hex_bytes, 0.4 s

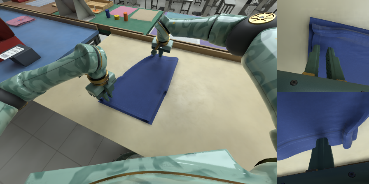R 149 385 544, 15 93 35, -92 -1 40, 0. L -142 384 218, -1 100 -5, 50 5 87, 13. Base. Head -6 57. Camera 420, 0 84 54, 100 0 0

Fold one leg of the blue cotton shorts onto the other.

81281D844800800800FFF80A7D1849800800800E09800800800800800
